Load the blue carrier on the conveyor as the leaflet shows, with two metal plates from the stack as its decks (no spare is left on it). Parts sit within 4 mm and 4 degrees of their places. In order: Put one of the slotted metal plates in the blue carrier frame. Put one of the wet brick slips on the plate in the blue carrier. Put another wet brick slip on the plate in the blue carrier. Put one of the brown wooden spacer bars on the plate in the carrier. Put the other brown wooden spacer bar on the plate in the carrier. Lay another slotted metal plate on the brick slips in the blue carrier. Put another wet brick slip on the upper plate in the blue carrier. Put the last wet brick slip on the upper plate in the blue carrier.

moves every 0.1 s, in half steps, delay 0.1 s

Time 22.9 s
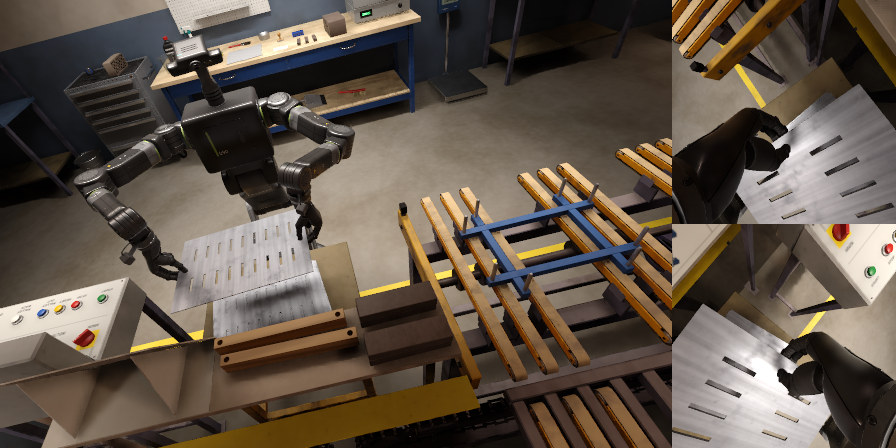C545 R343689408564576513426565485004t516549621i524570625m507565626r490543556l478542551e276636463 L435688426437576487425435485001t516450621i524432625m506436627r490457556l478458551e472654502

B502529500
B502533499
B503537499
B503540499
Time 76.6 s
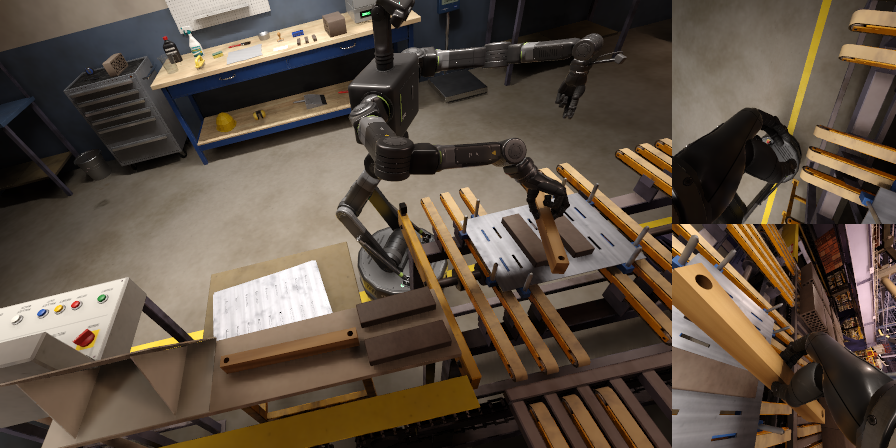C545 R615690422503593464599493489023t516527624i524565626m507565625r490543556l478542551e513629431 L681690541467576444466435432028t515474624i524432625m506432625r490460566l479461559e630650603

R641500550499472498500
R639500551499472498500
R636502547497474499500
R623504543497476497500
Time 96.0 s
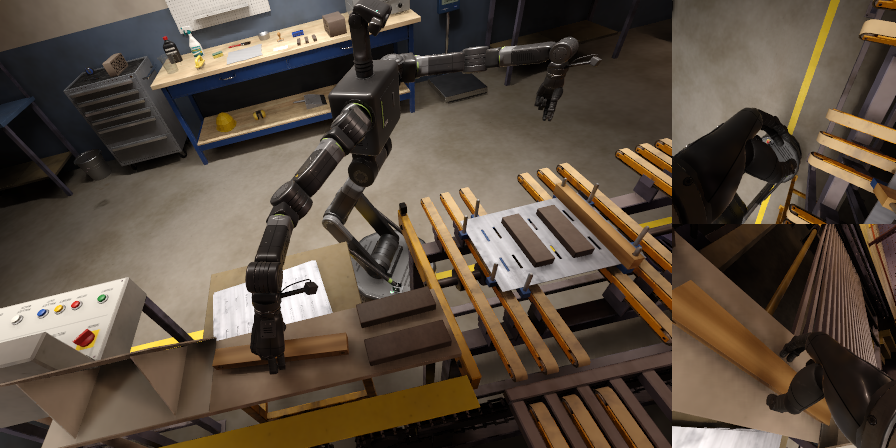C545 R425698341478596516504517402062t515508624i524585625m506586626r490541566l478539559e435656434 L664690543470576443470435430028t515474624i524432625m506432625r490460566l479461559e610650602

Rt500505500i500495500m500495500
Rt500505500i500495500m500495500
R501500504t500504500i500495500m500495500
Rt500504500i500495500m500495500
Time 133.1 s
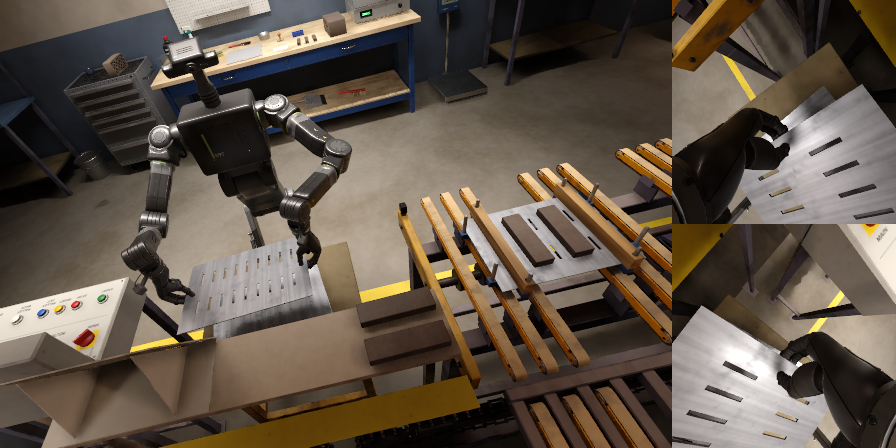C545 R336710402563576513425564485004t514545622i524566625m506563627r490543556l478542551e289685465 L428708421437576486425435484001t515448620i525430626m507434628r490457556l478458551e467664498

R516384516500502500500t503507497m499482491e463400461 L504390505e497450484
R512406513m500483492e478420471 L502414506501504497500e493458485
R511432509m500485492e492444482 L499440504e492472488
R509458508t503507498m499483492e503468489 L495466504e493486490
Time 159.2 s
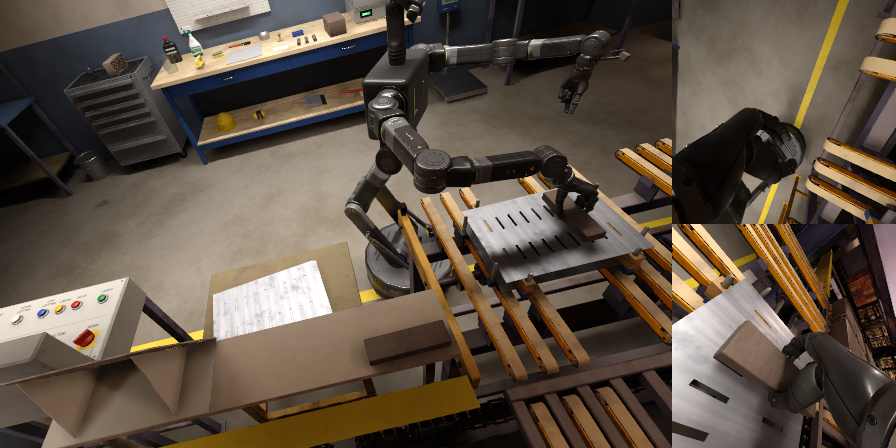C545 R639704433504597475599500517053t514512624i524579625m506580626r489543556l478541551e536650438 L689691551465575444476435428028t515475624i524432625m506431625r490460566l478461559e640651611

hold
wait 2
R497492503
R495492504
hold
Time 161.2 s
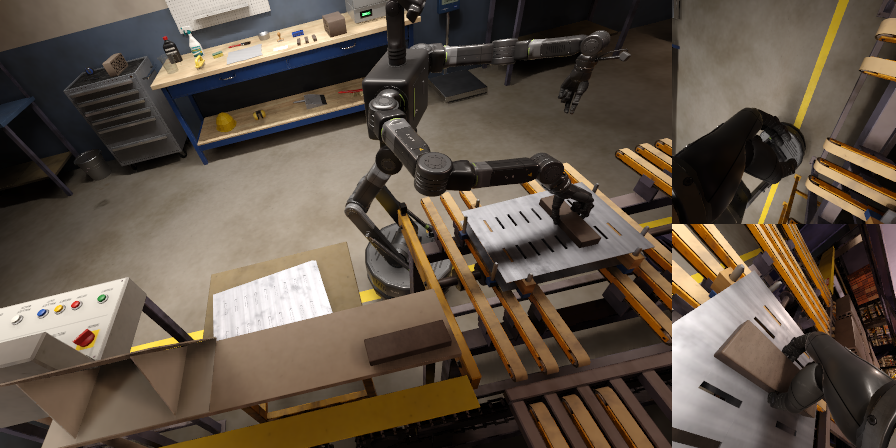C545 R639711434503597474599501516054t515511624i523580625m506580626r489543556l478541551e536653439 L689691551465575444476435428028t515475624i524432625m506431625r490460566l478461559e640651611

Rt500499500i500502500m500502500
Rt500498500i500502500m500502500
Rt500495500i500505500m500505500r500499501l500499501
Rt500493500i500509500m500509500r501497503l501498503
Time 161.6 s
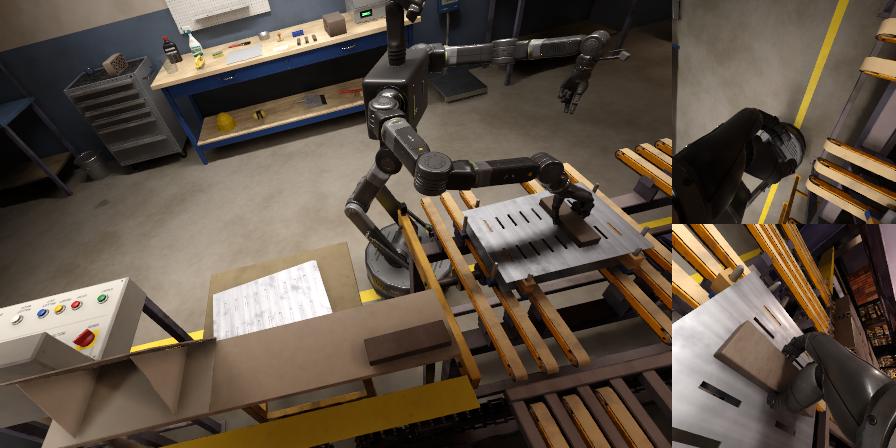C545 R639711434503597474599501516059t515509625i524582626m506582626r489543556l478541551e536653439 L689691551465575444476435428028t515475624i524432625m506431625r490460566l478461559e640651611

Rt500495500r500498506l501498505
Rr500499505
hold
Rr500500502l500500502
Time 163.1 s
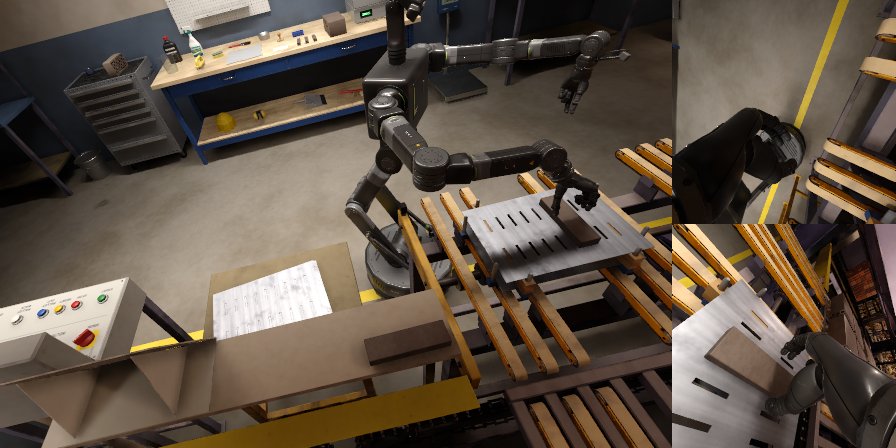C545 R636698432502597474599501511074t514502625i524591626m506591626r490540566l479539560e533648437 L689691551465575444476435428028t515475624i524432625m506431625r490460566l478461559e640651611

R380472418500546500500e400482483
R369478411500550500500
R368480412500550500500
R369478411500552500500
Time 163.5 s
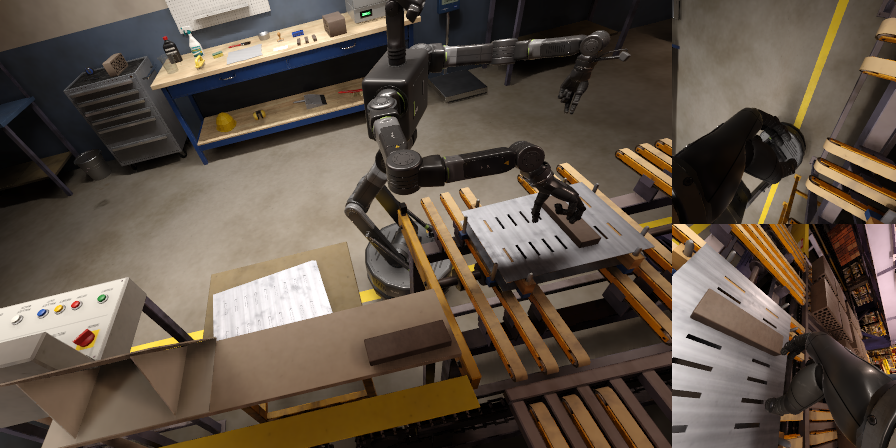C545 R614692417495597475598501482074t514502625i524591626m506591626r490540566l479539560e514645434 L688691551465575444476435428028t515475624i524432625m506431625r490460566l478461559e640651611

R371478410500552500500
R369478411500552500500
R368480412499550503500
R370480413499550503500
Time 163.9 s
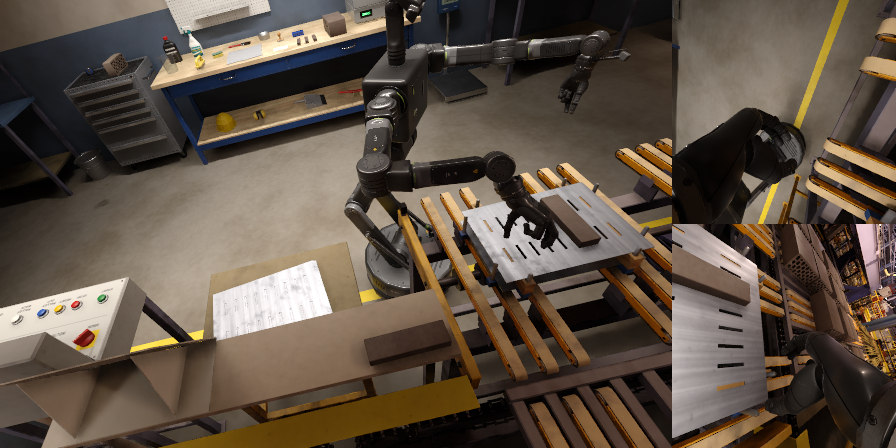C545 R588688399487597478586500449074t514502625i524591626m506591626r490540566l479539560e496645435 L688691551465575444476435428028t515475624i524432625m506431625r490460566l478461559e640651611

R369478411498552501500
R369478411500552500500
R367478410500550500500
R369478411500550500500
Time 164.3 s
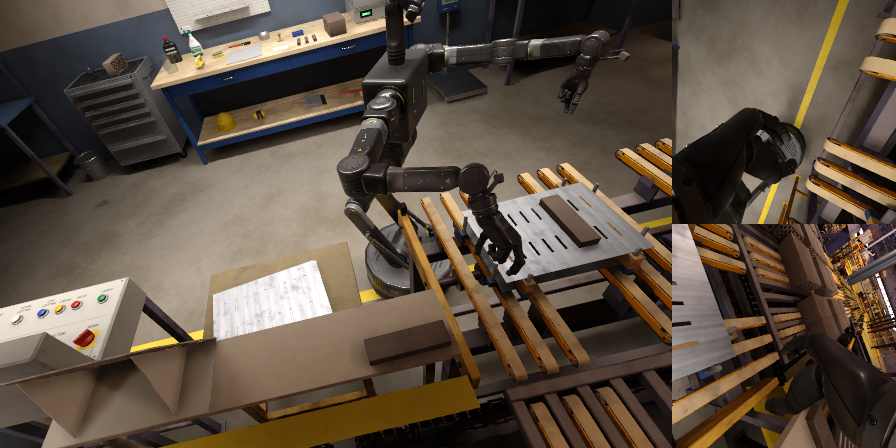C545 R559684379480597485560500420074t514502625i524591626m506591626r490540566l479539560e482645439 L688691551465575444476435428028t515475624i524432625m506431625r490460566l478461559e640651611

R370478413498550501500
R370480413498548501500
R375484415499544503500
R381490422499536503500
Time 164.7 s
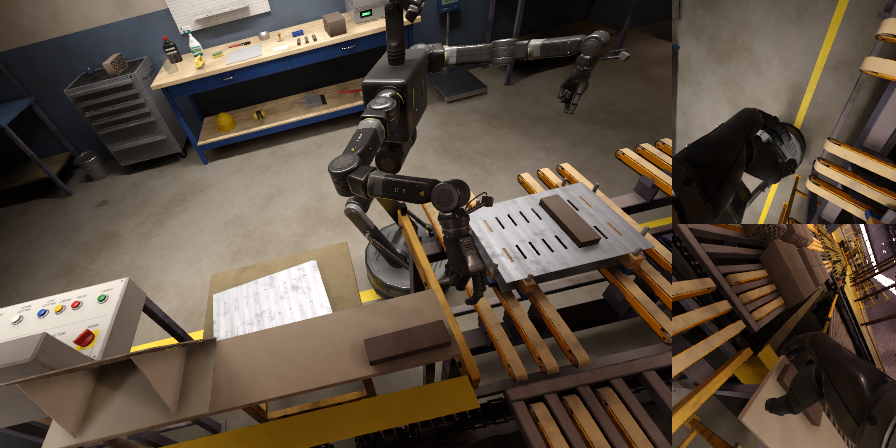C545 R537681363476597492535500406074t514502625i524591626m506591626r490540566l479539560e479644440 L688691551465575444476435428028t515475624i524432625m506431625r490460566l478461559e640651611

R392496429498524501500
R402504436498512501500
R416508445
R434508456
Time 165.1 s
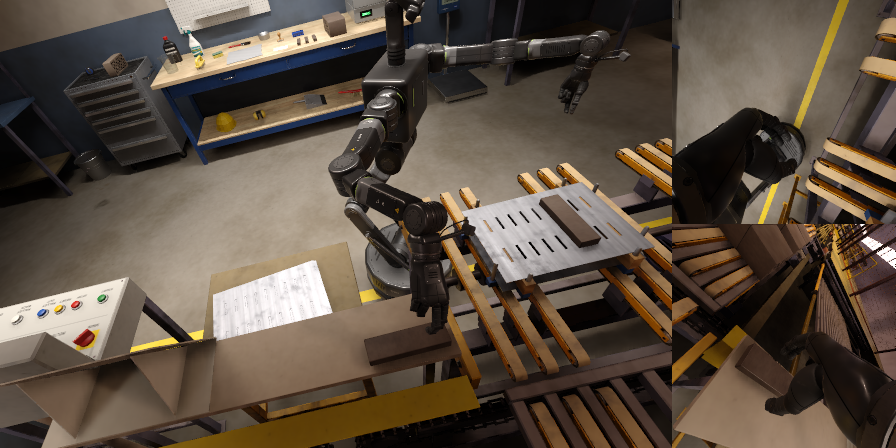C545 R512681347475597497516501401074t514502625i524591626m506591626r490540566l479539560e480644440 L688691551465575444476435428028t515475624i524432625m506431625r490460566l478461559e640651611

R453506469498500501500
R474502483
R490500495
hold
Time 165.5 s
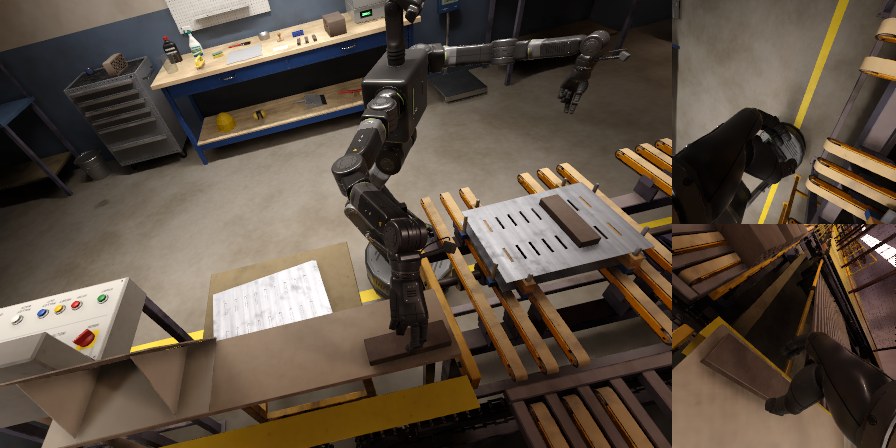C545 R504683341475597497516501401074t514502625i524591626m506591626r490540566l479539560e482644439 L688691551465575444476435428028t515475624i524432625m506431625r490460566l478461559e640651611

hold
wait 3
R501496504
hold
hold
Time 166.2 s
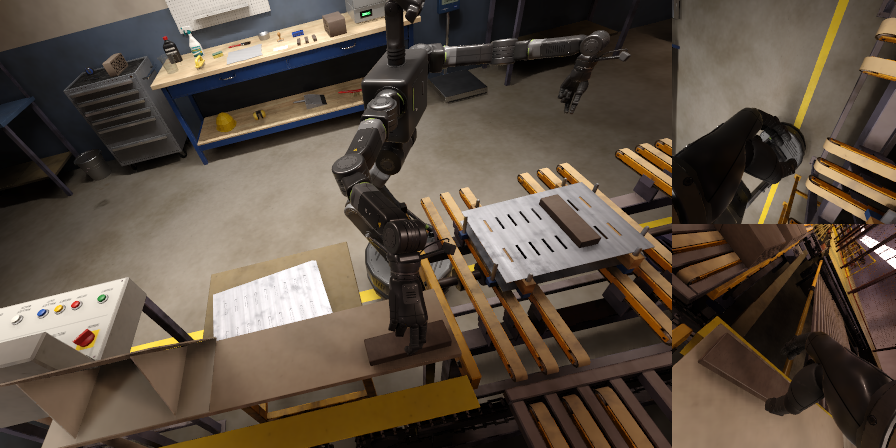C545 R504683341474597496516500401074t514502625i524591626m506591626r490540566l479539560e482644439 L688691551465575444476435428028t515475624i524432625m506431625r490460566l478461559e640651611

R497518503
R495540504500498500500
R494556502
R497558503
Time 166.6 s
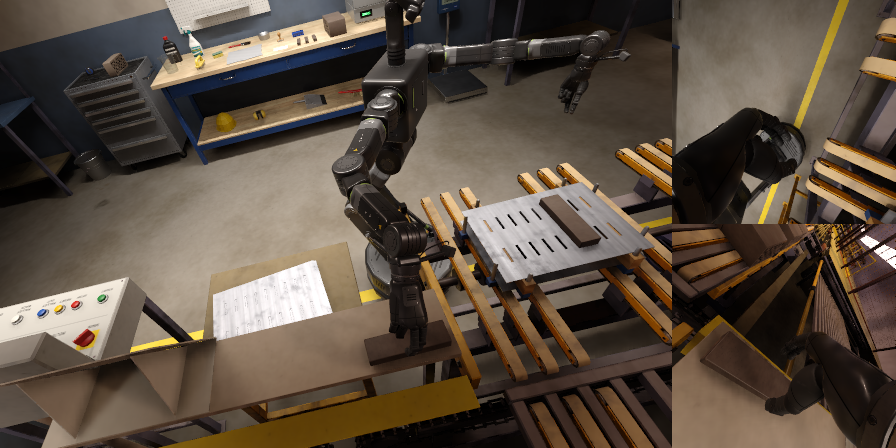C545 R504687341474597496516500401074t514502625i524591626m506591626r490540566l479539560e481645439 L688691551465575444476435428028t515475624i524432625m506431625r490460566l478461559e640651611

R497550503
R499534504t501502500i500498500m500498500
R499518504t501504500i500496500m500495500
R499508504t500504500i500496500
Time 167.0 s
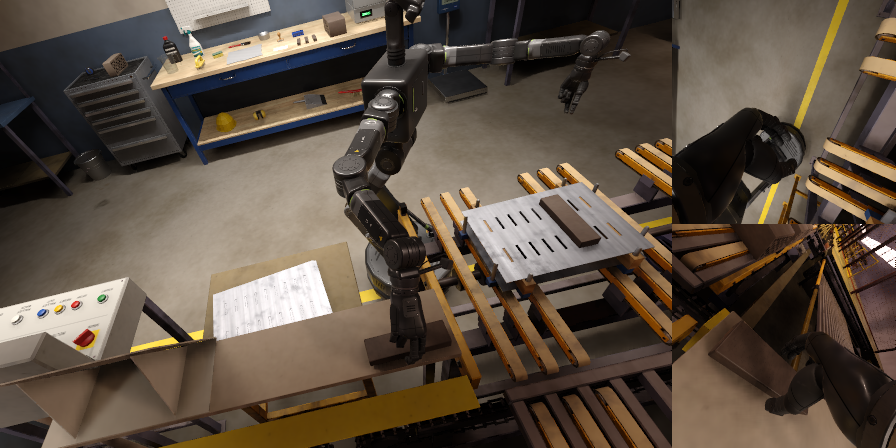C545 R503697341474597496517500401073t515503625i524591626m506591626r490540566l479539560e481646439 L688691551465575444476435428028t515475624i524432625m506431625r490460566l478461559e640651611

Rt500504500i500496500m500495500
R499500503t500504500i500496500m500495500
Rt500504500i500496500m500495500
Rt500504500i500495500m500495500
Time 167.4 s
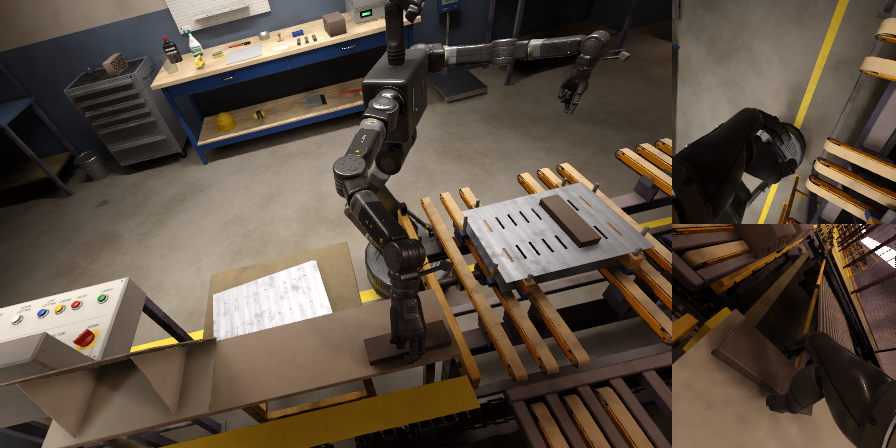C545 R504699341474597496517500401061t515508625i524584626m506583626r490540566l479539560e481646439 L688691551465575444476435428028t515475624i524432625m506431625r490460566l478461559e640651611

R499498503t500504500i500495500m500494500
Rt500504500i500495500m500500499
R499498504i500499500m500498499
Rt501512499i500496499m500494498r500500498l500500498
Rt501519498i499492499m500490498r500500497
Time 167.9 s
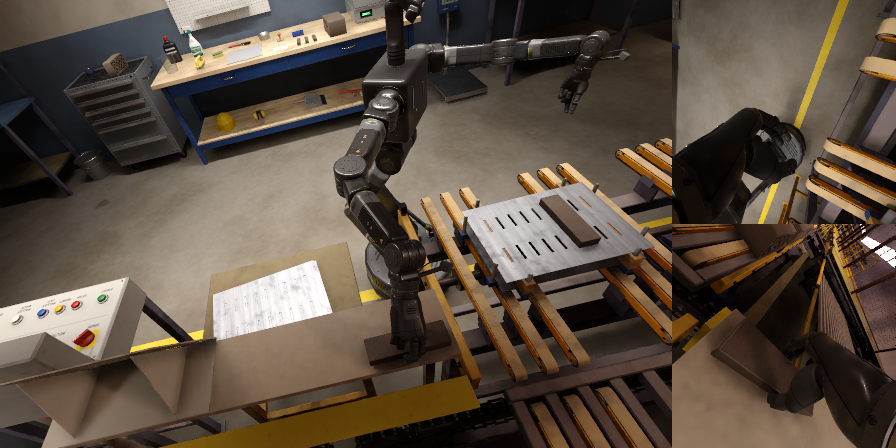C545 R504699341474597496517500401056t515511625i524581626m506581625r490540566l479539560e481646439 L688691551465575444476435428028t515475624i524432625m506431625r490460566l478461559e640651611

Rt501520497i499490499m500489498r500500497l501500497
Rt501521497i499489499m500488498r500500497
R499492504r500500497l501501497
R499482504r500500497
R499464504r500500497l500500498
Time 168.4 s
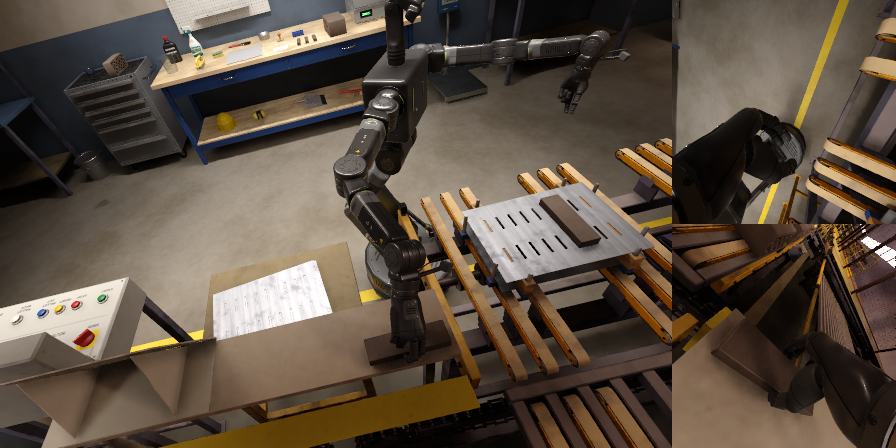C545 R504699341474597496517501401053t515513624i524580625m506580625r490540561l479540555e481646439 L688691551465575444476435428028t515475624i524432625m506431625r490460566l478461559e640651611

R499444503r500501497l500500498
R499438504
R500444506
R500462506r500501498l500501499
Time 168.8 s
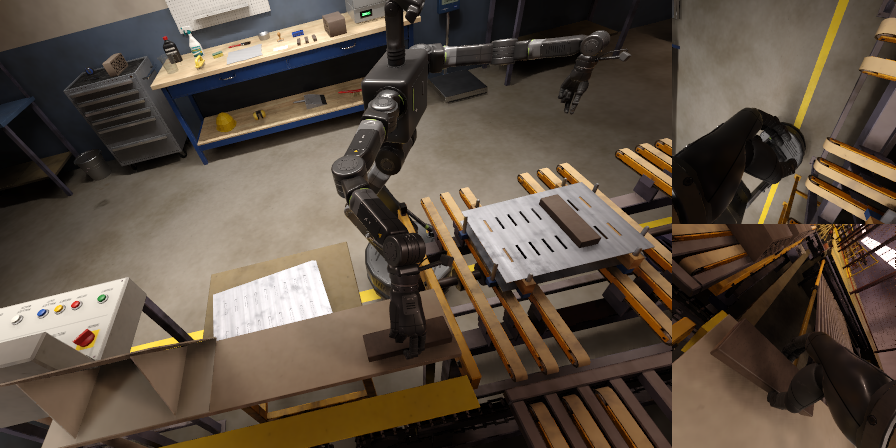C545 R503692341474597496517500401053t516512625i524580625m506580625r490541558l479540553e481645440 L688691551465575444476435428028t515475624i524432625m506431625r490460566l478461559e640651611

hold
hold
Rr499501499l500501499
hold
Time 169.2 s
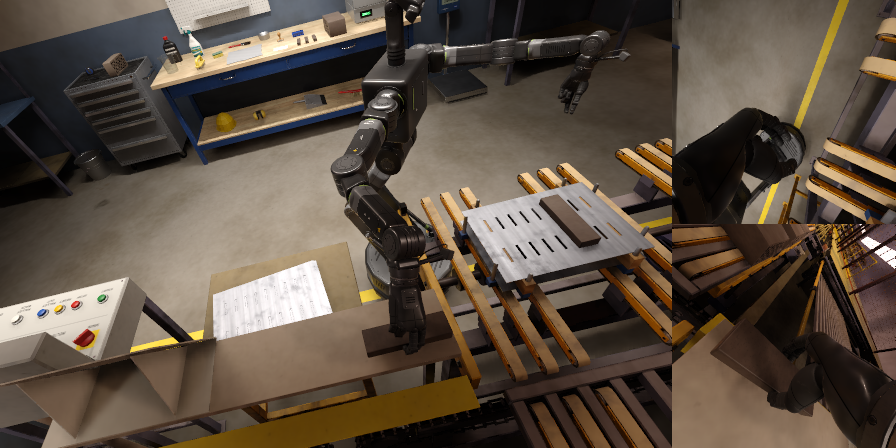C545 R504688341474597496517500401053t516512625i524580625m506580625r490542557l478541552e481645440 L688691551465575444476435428028t515475624i524432625m506431625r490460566l478461559e640651611

hold
hold
R499490504
hold
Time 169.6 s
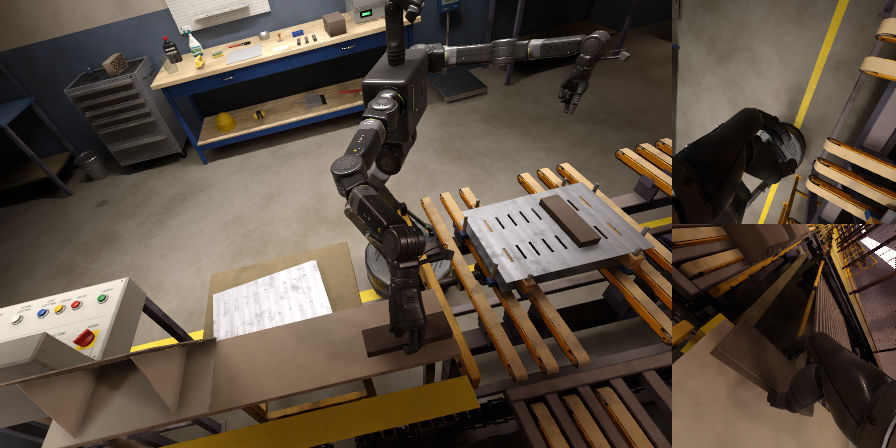C545 R504688341474597496517500401053t516512625i524580625m506580625r490542556l478542551e481645440 L688691551465575444476435428028t515475624i524432625m506431625r490460566l478461559e640651611

hold
hold
R509492514500496500500
R522494524500490500500
R542496541499480498500
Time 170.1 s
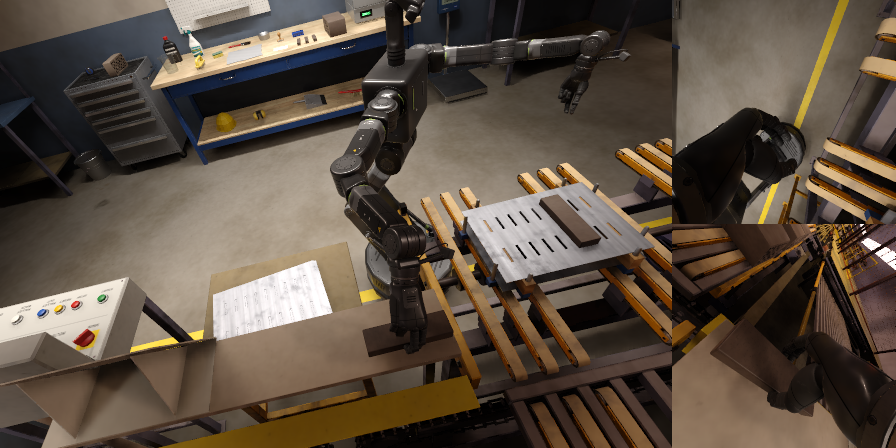C545 R505688342474597496518501402053t516512625i524580625m506580625r490542556l478542551e480645440 L688691551465575444476435428028t515475624i524432625m506431625r490460566l478461559e640651611

R564496557499472498500
R585498578500464500500
R602498592500458500500
R610500598502452499500
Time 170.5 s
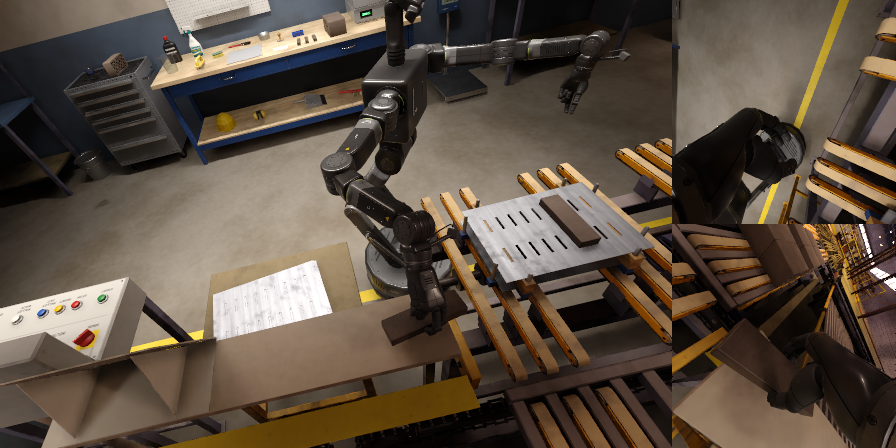C545 R518689353476597490538500407053t516512625i524580625m506580625r490542556l478542551e473644443 L688691551465575444476435428028t515475624i524432625m506431625r490460566l478461559e640651611

R615500600502450499500
R615500600502450499500
R615500600501450497500
R615500600503450497500
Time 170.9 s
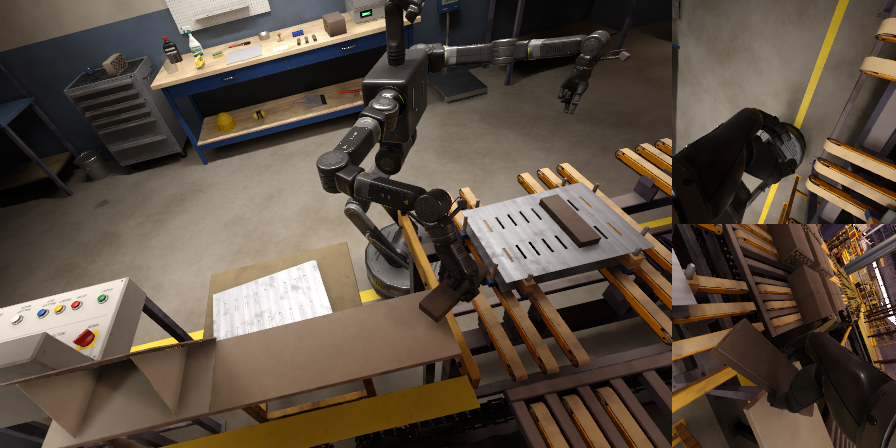C545 R541690372480596483566501425053t516512625i524580625m506580625r490542556l478542551e470643444 L688691551465575444476435428028t515475624i524432625m506431625r490460566l478461559e640651611

R615500600502450499500
R615500600502450499500
R615500600502450499500
R613500599501452497500
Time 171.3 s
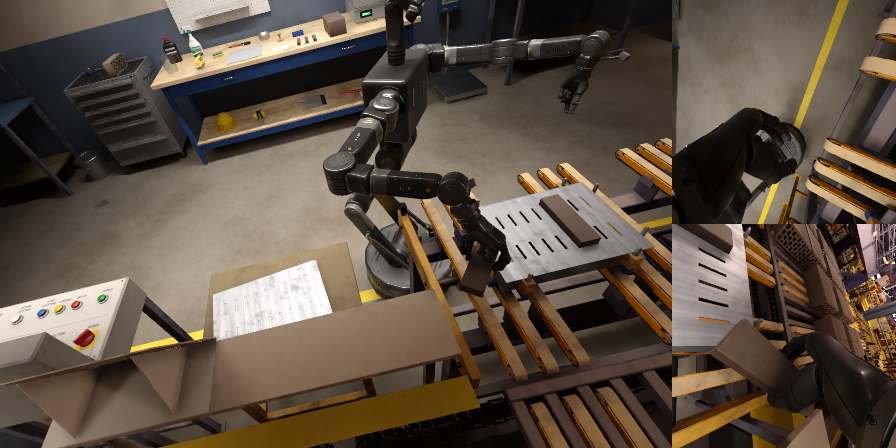C545 R563692390487597479587501451053t516512625i524580625m507580625r490542556l478542551e475644442 L688691551465575444476435428028t515475624i524432625m506431625r490460566l478461559e640651611

R613500599501452497500
R613498599502452499500e568508477 Le501500497
R613500601502450499500e579506477
R615498598499450498500e586504479
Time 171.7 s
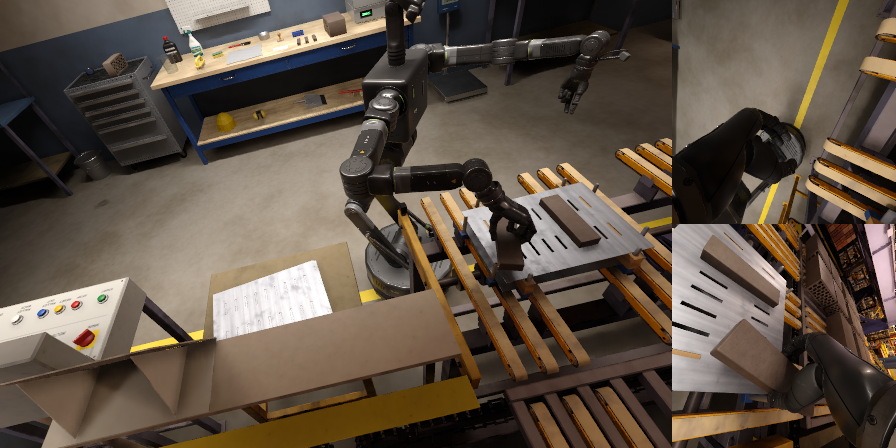C545 R586693409494597477598502482053t516512625i524580625m507580625r490542556l478542551e486646438 L688691551465575444476435428028t515475624i524432625m506431625r490460566l478461559e640651611

R607504594502452499500
R588514579502460499500
R562526558499472498500
R530532530499486498500
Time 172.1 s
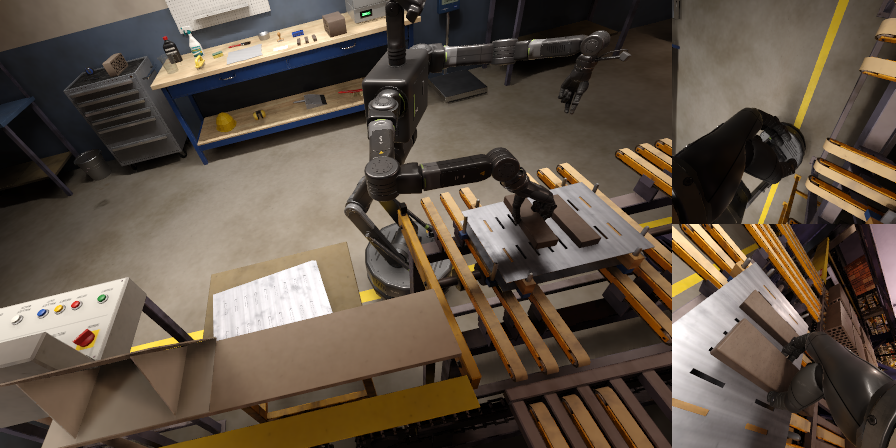C545 R607697427502597476599501514053t516512625i524580625m507580625r490542556l478542551e505649434 L689691551465575444476435428028t515475624i524432625m506431625r490460566l478461559e640651611

R509532514
R499520503t499521497i500490499r500501500
R497512503
hold
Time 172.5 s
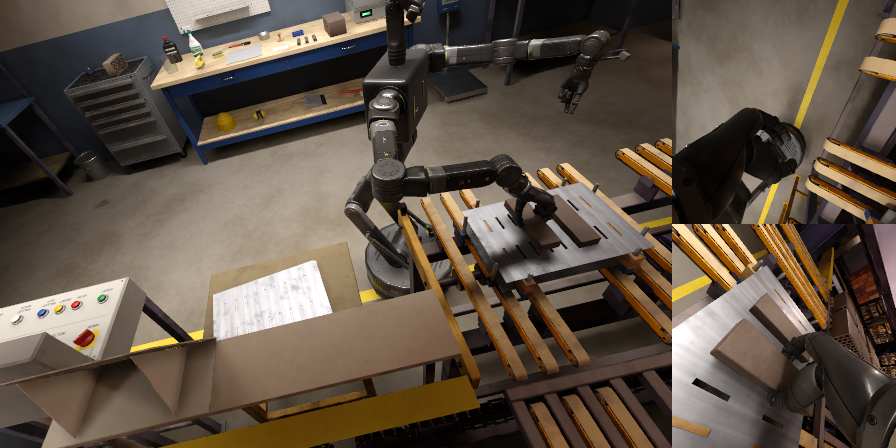C545 R609703428503597476599501516053t515512625i524580625m507580625r490543556l478542551e506650434 L688691551465575444476435428028t515475624i524432625m506431625r490460566l478461559e640651611

R499496504
hold
hold
hold
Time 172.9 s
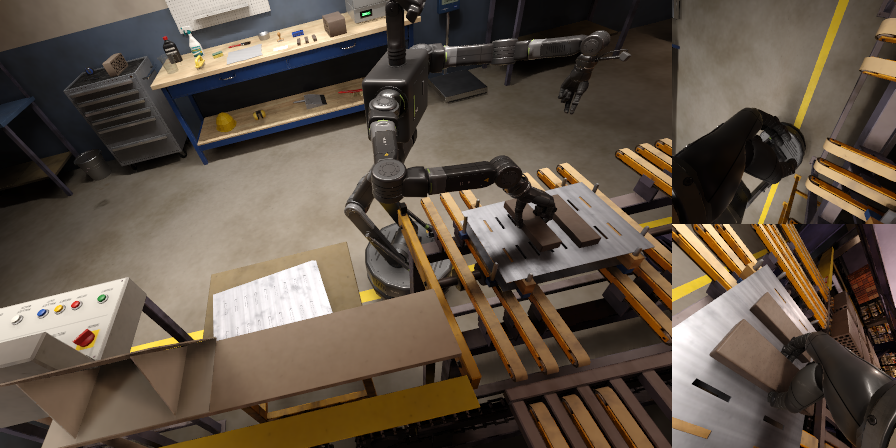C545 R609703428503597476599501516053t515512625i524580625m507580625r490543556l478542551e506651434 L689691551465575444476435428028t515475624i524432625m506431625r490460566l478461559e640651611

hold
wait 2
R499494503
hold
Rt501521497
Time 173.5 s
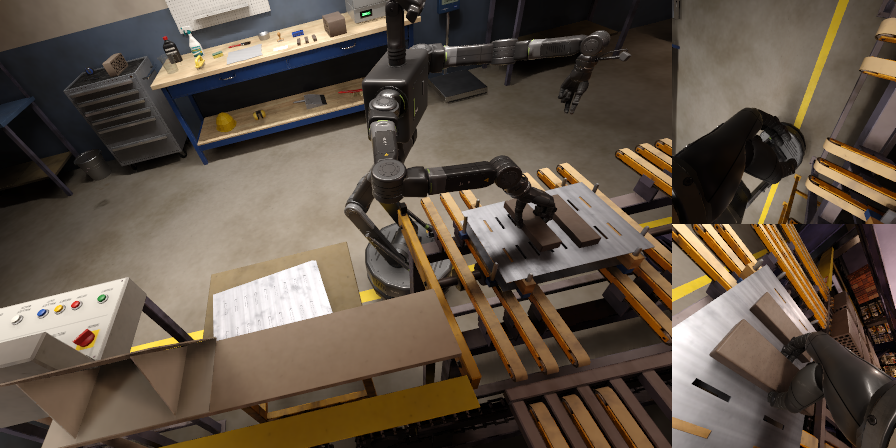C545 R609703428503597476599501516053t515512625i524580625m507580625r490543556l478542551e506651434 L689691551465575444476435428028t515475624i524432625m506431625r490460566l478461559e640651611

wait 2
R499498504
R501504504
R501510504501502502500
R501510504
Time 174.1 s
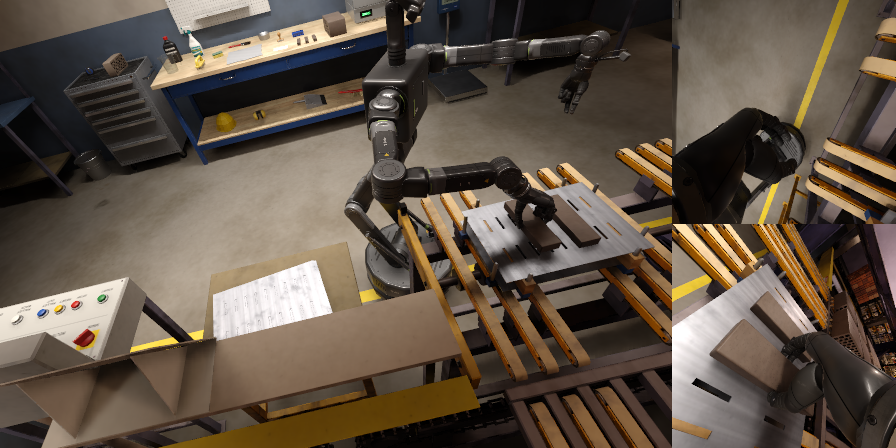C545 R609705428503597477599501516053t515512625i524580625m507580625r490543556l478542551e507651434 L689691551465575444476435428028t515475624i524432625m506431625r490460566l478461559e640651611

R502512506
R501514504500502500500
R499512504
R499514503t501516498i499492499m499492499
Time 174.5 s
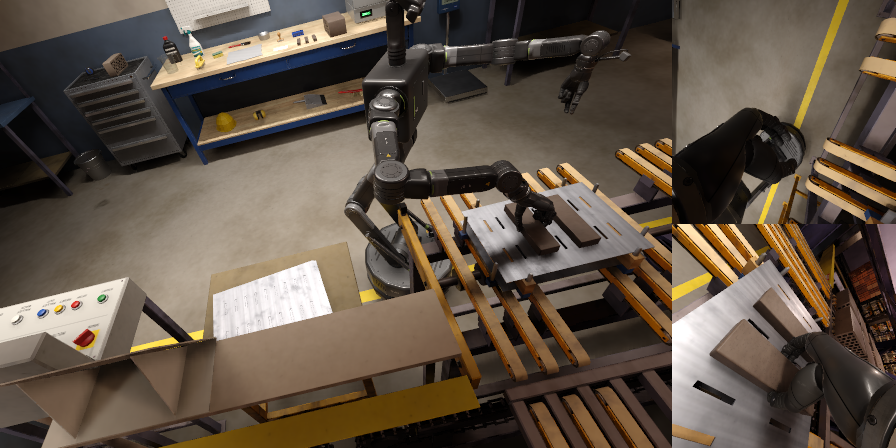C545 R609708428502597477599502515053t515512625i524580625m507580625r490543556l478542551e507652434 L689691551465575444476435428028t515475624i524432625m506431625r490460566l478461559e640651611

Rt500505500i500497500m500497500
Rt500499500i500501500m500501500
Rt500499500i500502500
Rt500499500i500502500m500502500
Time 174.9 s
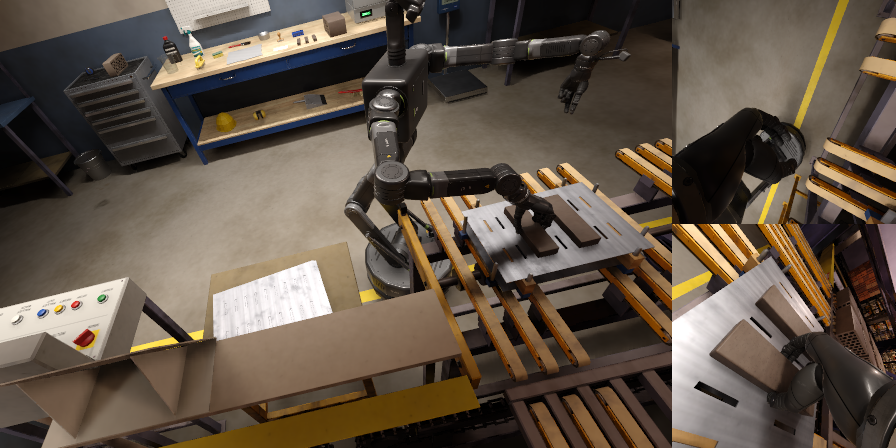C545 R610710428502597477599501514056t515510625i524581626m507581626r490543556l478542551e508653434 L688691551465575444476435428028t515475624i524432625m506431625r490460566l478461559e640651611

Rt500498500i500502500m500502500
Rt500495500i500505500m500506500r500499501l500499501
Rt500493500i500509500m500509500r500500503l500500503
Rm500507500r500499504l500499503
Ri499504500r500497504l501498506
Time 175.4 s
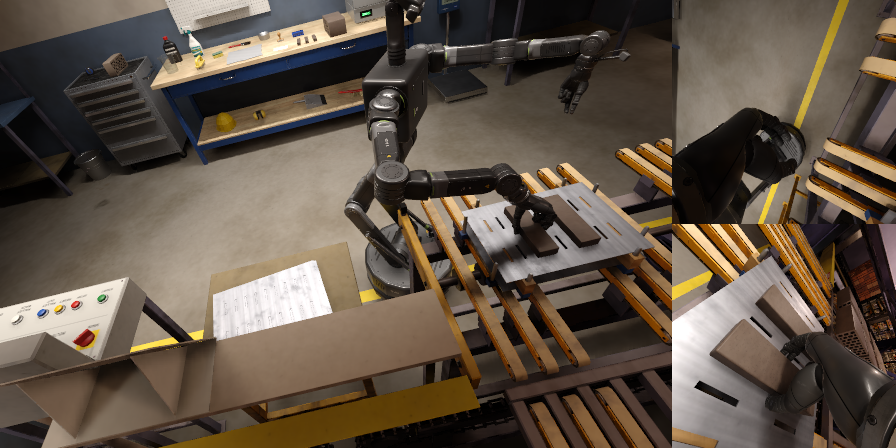C545 R609710428502597477599502514072t515503625i525590626m507590626r490542559l478541554e508653434 L688691551465575444476435428028t515475624i524432625m506431625r490460566l478461559e640651611

Rr500498504
Rr500499504l500500503
Rr500500502l500500502
Rt500501500r500500502
